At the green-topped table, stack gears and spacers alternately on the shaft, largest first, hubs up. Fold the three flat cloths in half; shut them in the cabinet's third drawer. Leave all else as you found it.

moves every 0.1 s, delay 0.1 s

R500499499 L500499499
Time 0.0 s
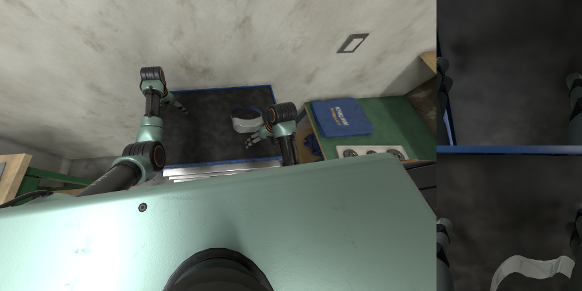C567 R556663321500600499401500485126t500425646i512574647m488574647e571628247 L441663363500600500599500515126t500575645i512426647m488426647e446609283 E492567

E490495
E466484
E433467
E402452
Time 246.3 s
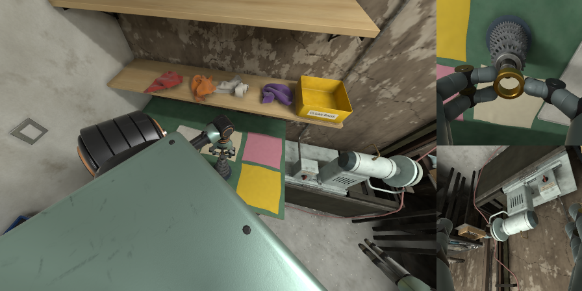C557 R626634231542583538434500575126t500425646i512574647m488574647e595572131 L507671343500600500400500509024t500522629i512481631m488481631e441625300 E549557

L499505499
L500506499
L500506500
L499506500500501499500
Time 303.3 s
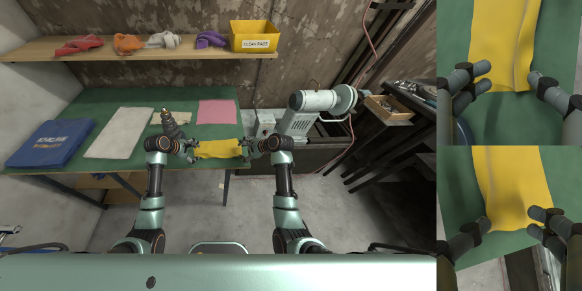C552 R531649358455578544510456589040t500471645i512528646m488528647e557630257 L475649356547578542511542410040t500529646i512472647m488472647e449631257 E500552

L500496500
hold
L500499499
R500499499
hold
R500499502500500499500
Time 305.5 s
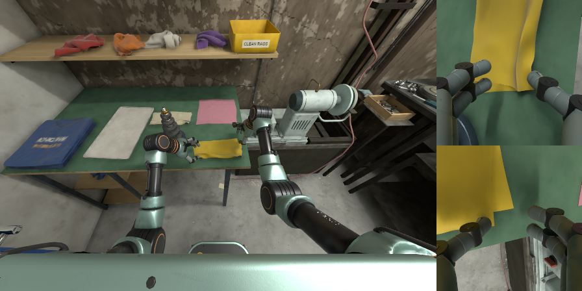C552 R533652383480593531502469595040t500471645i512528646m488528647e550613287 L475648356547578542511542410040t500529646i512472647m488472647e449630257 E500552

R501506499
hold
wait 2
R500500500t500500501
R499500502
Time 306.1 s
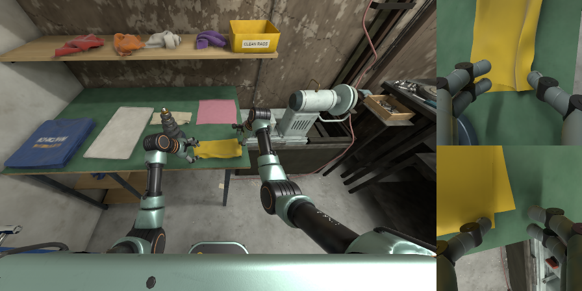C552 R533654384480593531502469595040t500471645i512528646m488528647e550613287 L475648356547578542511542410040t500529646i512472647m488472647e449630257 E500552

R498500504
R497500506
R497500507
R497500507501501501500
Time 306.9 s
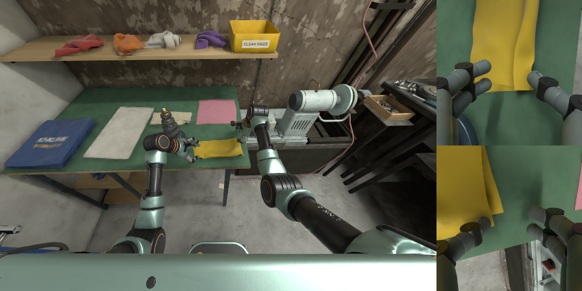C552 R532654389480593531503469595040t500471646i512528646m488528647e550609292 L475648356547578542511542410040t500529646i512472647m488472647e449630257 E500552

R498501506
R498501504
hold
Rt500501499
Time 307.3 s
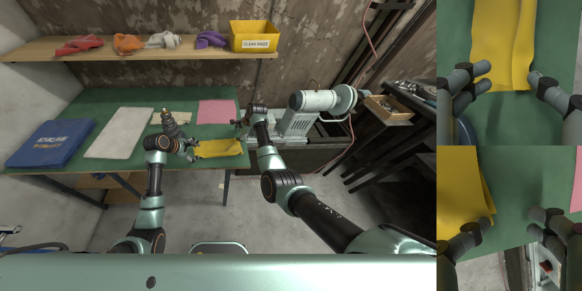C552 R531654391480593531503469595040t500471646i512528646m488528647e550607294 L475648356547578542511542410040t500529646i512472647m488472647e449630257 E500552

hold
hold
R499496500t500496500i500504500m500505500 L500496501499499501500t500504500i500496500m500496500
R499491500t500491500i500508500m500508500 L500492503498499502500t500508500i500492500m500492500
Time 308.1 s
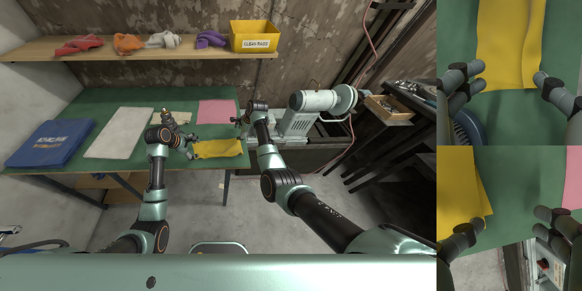C552 R531649391480593531503469595055t500463645i512535646m488535647e549607294 L475644359542582539510538408054t500536646i512465647m488465647e452628263 E500552

R498480488498500500500m500501500 L497485517495500510500
R498482482498501500500 L494486517495500510500
R497486479498501500500 L494488515495500508500
R497490480498500500500 L493491513496500507500
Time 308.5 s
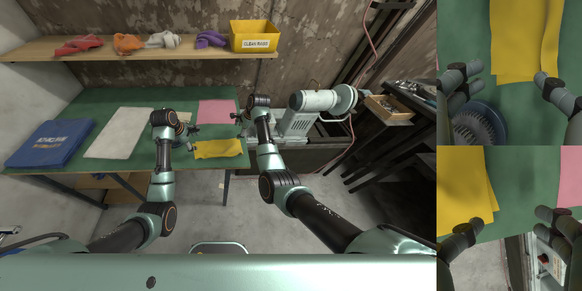C552 R530641386480594529503471596056t500463645i512536646m488536647e547608292 L473638366530590532505532405055t500537645i512464647m488465647e456621275 E500552

R498493484498500499500 L494494510498500505500
R498495488 L496496508499500504500
R499497493499500500500 L497498504499500502500
L499498500
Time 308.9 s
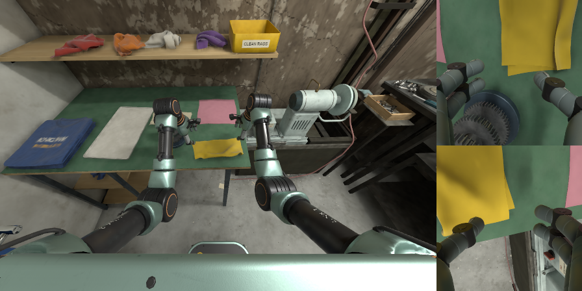C552 R529638379481594527503473596056t500463645i512536646m488536647e545611288 L471636371522593528503528404055t500537645i512464647m488465647e457616283 E500552

hold
hold
L501500499
R500504498e501504501 L500504499e500504501
R500512499e501512501 L500512499e500512501
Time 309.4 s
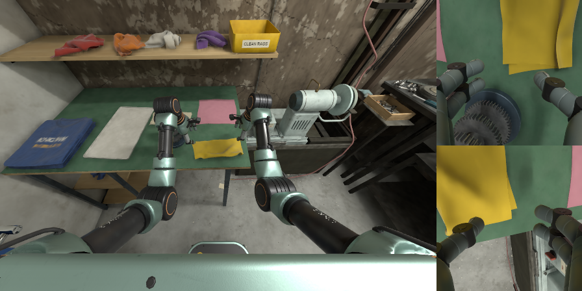C552 R529638379481594526503474596056t500463645i512536646m488536647e545611288 L471636371522594528503528404055t500537645i512464647m488465647e456616283 E500552

R500517499e501517501 L500517499e500518501
R500515499e501516502 L500516499e500517502
R500508499e500510502 L500508499e500510502
L500501499
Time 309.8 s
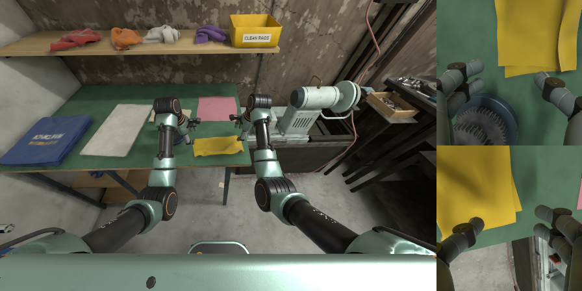C552 R529638379481595526503474596056t500463645i512536646m488536647e545611288 L471636371522594528503528404055t500537645i512464647m488465647e456616283 E500552

hold
hold
hold
hold
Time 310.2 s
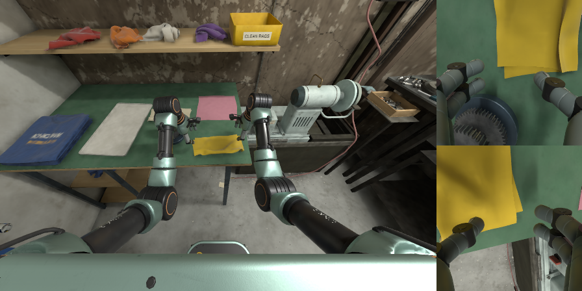C552 R529638379481594526503474596056t500463645i512536646m488536647e545611289 L471636371522594528503528404055t500537645i512464647m488465647e456616284 E500552

B504498500
B515493501
B529486503
B539481504
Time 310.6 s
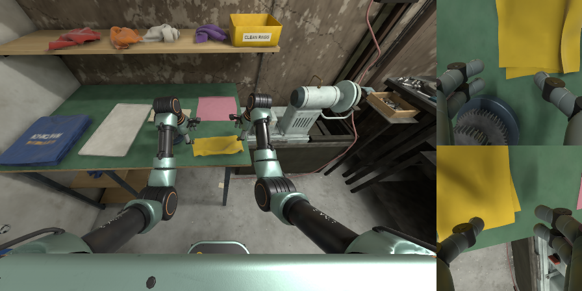C551 R529637379481594527503473596056t500463645i512536646m488536647e546611290 L471635372522593528503528404055t500537645i512464647m488465647e457616285 E500552

B541481504
B533484503
B518491501
B508498500
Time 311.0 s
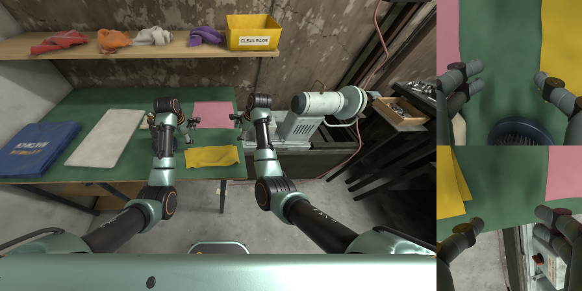C552 R528639378480595526504475597056t500463645i512536646m488536647e544610286 L470637371522594527503527404055t500537645i512464647m488465647e455615281 E500552

B511501500
B523501500
B536500500
B547499500
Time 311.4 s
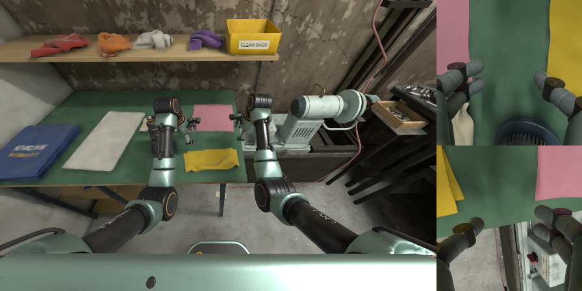C551 R529637380481594527503473596056t500463645i512536646m488536647e545611292 L471635373522593529503529404055t500537645i512464647m488465647e457616287 E500552

B553499500
B555500500
B552500500
R499497496 B548500500
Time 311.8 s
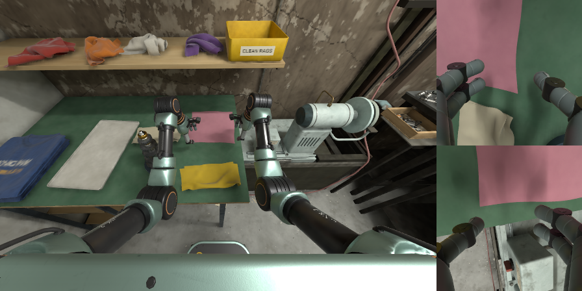C552 R529638379480595526503474597056t500463645i512536646m488536647e545610288 L470636371522594527503527404055t500537645i512464647m488465647e456616283 E500552

B540500500
B531500500
B518499500
hold
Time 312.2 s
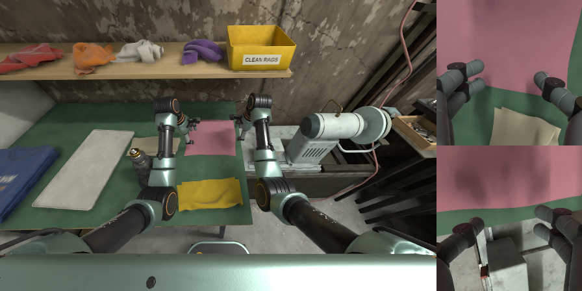C552 R529638378481595526503474597056t500463645i512536646m488536647e545611287 L470636371522594527503527404055t500537645i512464647m488465647e456616282 E500552

hold
hold
hold
hold
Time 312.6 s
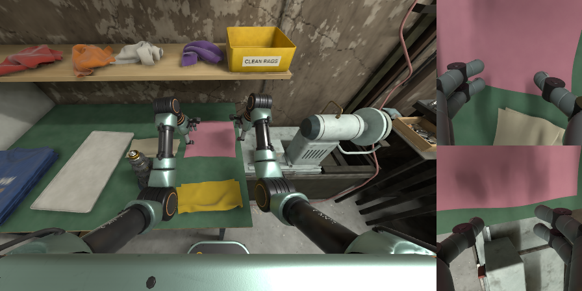C551 R529638379480594527503474596056t500463645i512536646m488536647e545611289 L471635371522593528503528404055t500537645i512464647m488465647e456616284 E500552

hold
hold
hold
hold
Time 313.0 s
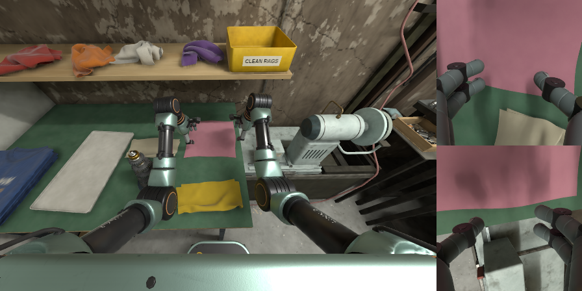C552 R529638379481595526503474596056t500463645i512536646m488536647e545611288 L470636371522594528503528404055t500537645i512464647m488465647e456616283 E500552

hold
R499501500499500499500 L499501501499500501500
R497501501498500499500 L499502503498500502500
R495502501497500498500 L498504506497500503500
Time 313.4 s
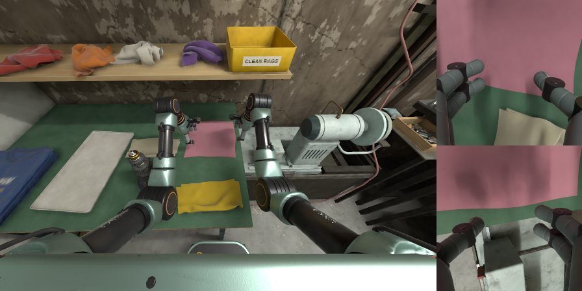C552 R529638379481595526503474597056t500463645i512536646m488536647e545610289 L470636372521594527503527404055t500537645i512464647m488465647e456616284 E500552

R494504502496500497500 L497506507495500504500
R492506503495500496500 L496507509494500505500
R491507503494499496500 L496509511494500505500
R490507503494499496500 L496510512493500506500
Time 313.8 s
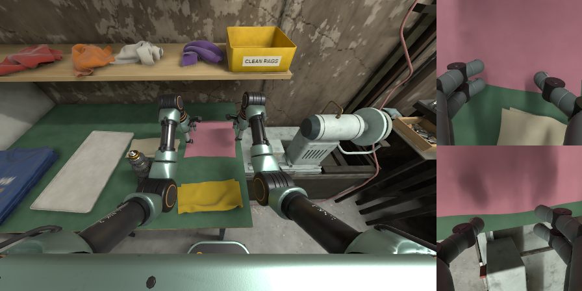C552 R526641380485597520502481598056t500463645i512536646m488536647e543606292 L469639375516597520501520402055t500537645i512464647m488465647e456611289 E500552

R491507503494500496500 L496510511493499506500
R492506502495500496500 L496508509495499505500
R494504501496500497500 L497506507496500504500
R495503501497500497500 L498504506496500503500
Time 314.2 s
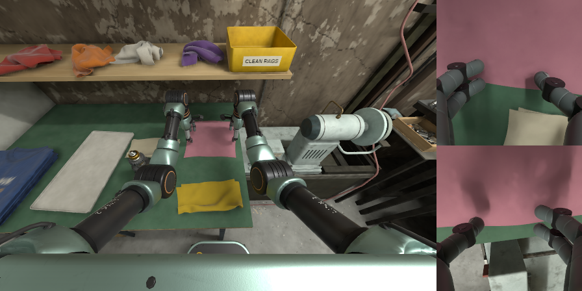C552 R522644381491599510501490599056t500463645i512536646m488536647e541599297 L467644380508599510501510401055t500537645i512464647m488465647e456603296 E500552

R497502500 L498502503498500502500
R498500499 L499500501
R499499498500500500500 L500499499500500501500
hold
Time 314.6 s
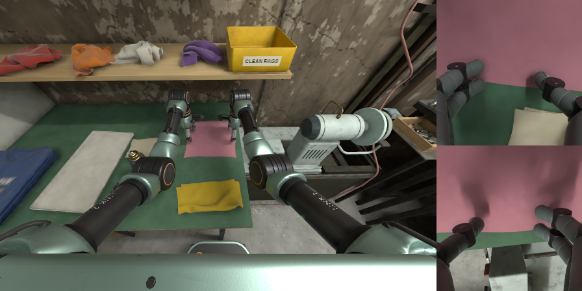C552 R521646382494600507500493600056t500463645i512536646m488536647e540596299 L466646382504600506500506400055t500537645i512464647m488465647e456599299 E500552

hold
R501500499499500500500 L500500499
R501502499499500499500 L500502499499500500500
R501503500498500498500 L500504499498500501500
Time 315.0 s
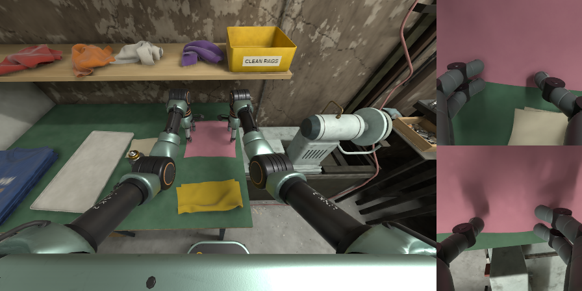C552 R521646382494600507500494600056t500463645i512536646m488536647e540595300 L466646382504600506500506400055t500537645i512464647m488465647e456599300 E500552

R500504499497499498500 L500504499498500501500
R501504499498499498500 L500504499498501501500
R501504499498500498500 L500504498498500501500
R501503499 L500503498499500501500
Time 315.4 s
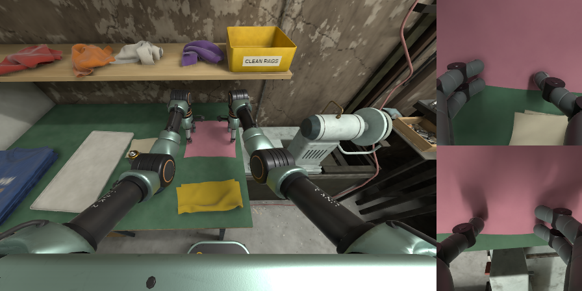C552 R521648382497600503499497600056t500463645i512536646m488536647e540591302 L466648382502600503500503400055t500537645i512464647m488465647e456597301 E500552

R501502498499500499500 L500502499
Rt500501501
L500502499499500500500
Rt500500501
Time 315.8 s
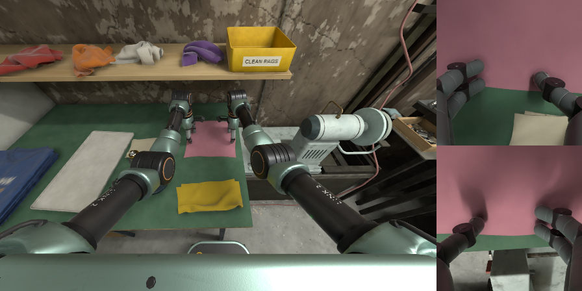C552 R521649382499600501500499600056t500463645i512536646m488536647e540588304 L466649382501600502500502400055t500537645i512464647m488465647e456595302 E500552

Lm500499500
Rt500504500i500496500m500496500 Lt500496500i500504500m500504500
Rt500505500i500495500m500495500 Lt500495500i500505500m500505500
Rm500495500 Li500505500
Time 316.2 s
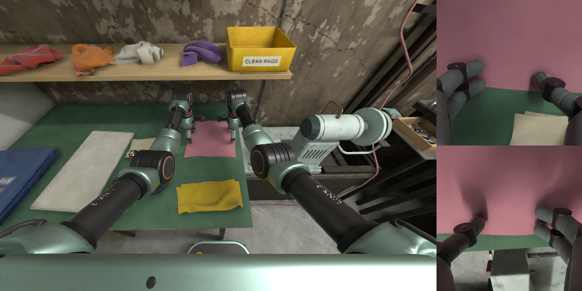C552 R521649382499600501500499600055t500463646i512535646m488536647e540588304 L466649382501600501500501400055t500537645i512465647m488465646e456595303 E500552

Rt500505500i500495500m500495500 Lt500495500i500505500m500505500
Rt500501500i500495500m500495500 Lt500495500i500506500m500505500
Ri500495500m500495500 Lt500495500m500505500
Ri500495500m500494500 Lt500495500i500506500m500505500
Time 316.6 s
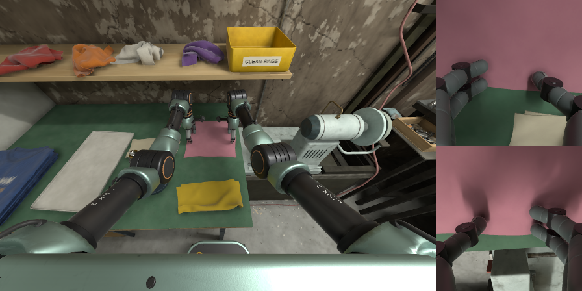C552 R521649382499600501500499600049t500465646i512529646m488532647e540588304 L466649383501600501500501400048t500534646i512470647m488468647e456595303 E500552

Ri500495500 Lt500499500i500506500m500505500
Ri500495500m500494499 Li500506500m500505500
Ri500495500m500494499 L500502498i500506500m500506500
Ri500495500 Li500506500
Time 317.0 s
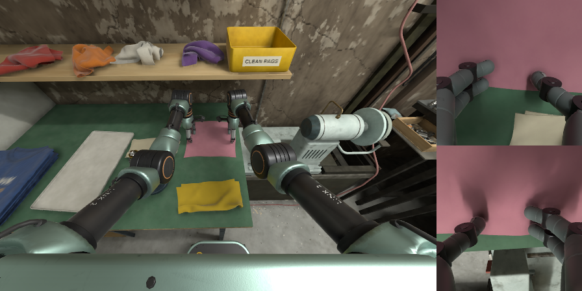C552 R521649383499600501500499600045t500464646i512524646m488529647e540588304 L466649383501600501500501400044t500534646i512477647m488469647e456594303 E500552

Ri500496500m500495500 Li500506500m500506500
Ri500495500m500495500 Li500506500m500501500
Ri500495500 Li500506500
Rm500495500 Li500506499m500501499
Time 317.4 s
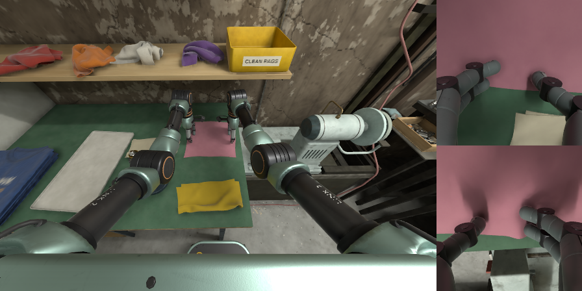C552 R521649382499600501500499600040t500464646i512519646m488524647e540588304 L466649383501600501500501400040t500534646i512483647m488469647e456595303 E500552

Ri500495500m500495500 Li500506500
Ri500495500m500495500 Li500506500
Rm500494499 Li500505500m500501500
Ri500495500m500494499 Li500506500
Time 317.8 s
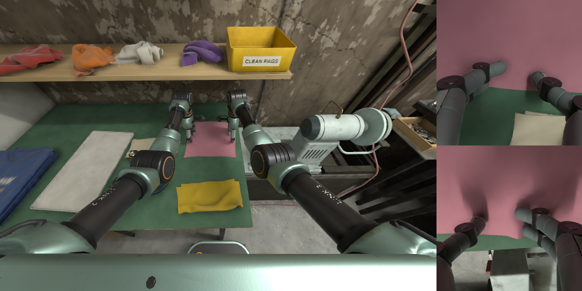C552 R521649383499600501500499600036t500464646i512513647m488522647e540588304 L466649382501600501500501400037t500533646i512490647m488469647e456595303 E500552

Ri500495500m500493499 Li500506499
Rt500501500i500495500 Lt500499500i500502499
Ri500495500m500495500 Lt500490498i500508496m500507499
Ri500495500m500495500 Lt500482495i500513494m500513497
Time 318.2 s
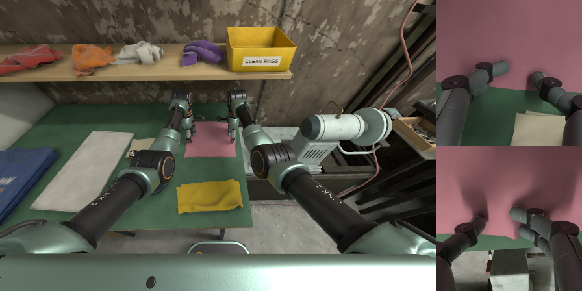C552 R521649382499600501500499600031t500464646i512508647m488517647e540588304 L466649383502600501500501400035t500533646i512492647m488470647e456595303 E500552

Ri500495500m500495500 Lt500477493i500516492m500518495
Ri500495500m500494500 Lt500482494i500514494m500518495
Rm500494500 Lt500505504i500495505m500499502
Rt500505499i500497498m500495498 Lt500505505i500494506m500498504
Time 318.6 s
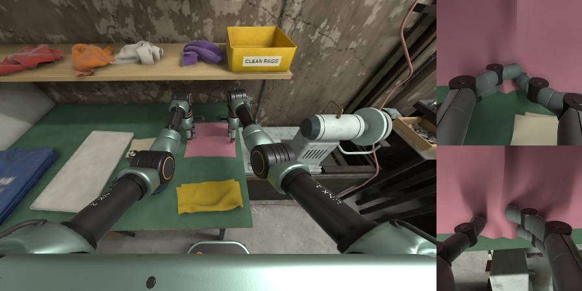C552 R521649383499600501500498600028t500464646i512502647m488515647e540588304 L466650382501600501500501400001t500513640i512506641m488484643e456595302 E500552

Rt500514497i500492496m500489496 Lt500504504m500498503
Rt500522494i500486492m500483492 Lt500499502i500498502m500501502
R501502498t500522494i500486493m500484493 Lt500497501m500503501
Rt500517495m500487495 Lt500496501m500504501
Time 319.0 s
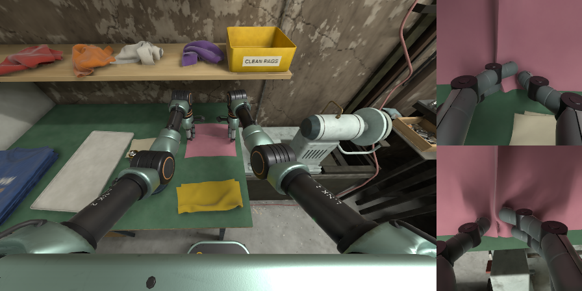C552 R521649382499600501499499600009t500474644i512495643m488506644e540588304 L466649382501600501500501400008t500518645i512501646m488483646e456595303 E500552

Rt500514496 L500501499500500500500t500495500m500505500
Rm500493498 L500502498t500494500m500505500
Rt500514495 Lt500494499m500506499
Rm500493498 Lt500494499m500501499
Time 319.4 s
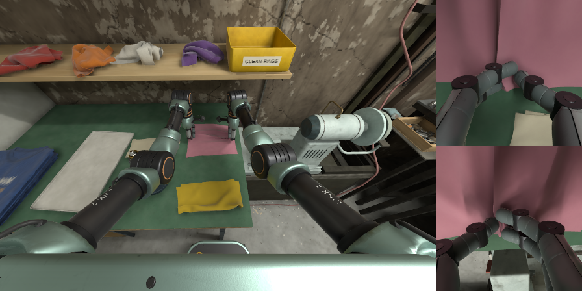C552 R521649382499600501500499600000t500480643i512494643m488498642e540588304 L466649383501600502500502400003t500513646i512501646m488485647e456595302 E500552

Rm500493497 Lt500494499
Lt500494500
Rm500493497 Lt500494500
Rt500514495 Lt500494499m500500501
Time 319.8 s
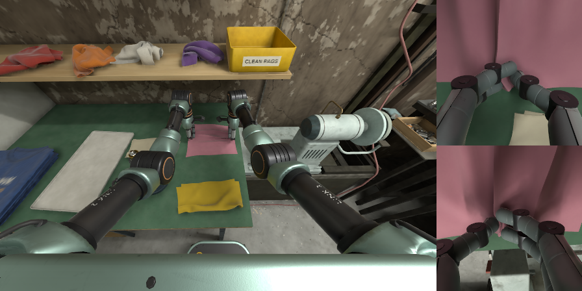C552 R521649383499600501500499600000t500480643i512494643m488497642e540588304 L466649382501600501500501400000t500508646i512500647m488485646e456595303 E500552

Li500502499m500502500
Lt500488494i500508496m500508498
Lt500480489i500514492m500515494
L500502500t500477487i500516491m500516493
Lt500480488
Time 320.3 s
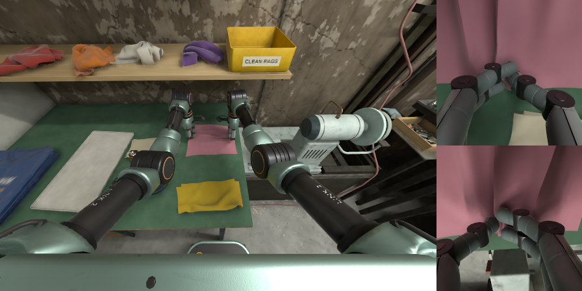C552 R521649383499600501500499600000t500480643i512494643m488497643e540588304 L466649382501600501500501400000t500504645i512501646m488490645e456595303 E500552

hold
Rt500515494
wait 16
R501499498501500501500 L500498499502500500500
R501496499502500503500 L499495499503500499500
